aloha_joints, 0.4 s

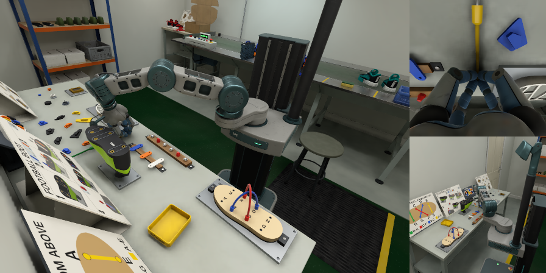R joints 14 38 69 45 47 73 46, 424 -471 22, -31 3 -95, -76 -61 23, 9, tips 0 -14 158, 13 0 159, 0 14 158, -13 0 158. Torso joints 576. Base. Camera 942 288 609, -70 -43 -57, -56 82 7
[0.252, 0.655, 1.205, 0.788, 0.827, 1.269, 0.801, 0.05, 0.000, -0.014, 0.158, 0.013, 0.000, 0.159, 0.000, 0.014, 0.158, -0.013, 0.000, 0.158, 0.576, 0.000, 0.000, 0.000]

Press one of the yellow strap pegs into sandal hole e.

[0.262, 0.652, 1.211, 0.790, 0.823, 1.270, 0.798, 0.00, 0.000, -0.007, 0.155, 0.004, 0.000, 0.154, 0.000, 0.004, 0.154, -0.002, 0.000, 0.154, 0.576, 0.000, 0.000, 0.000]
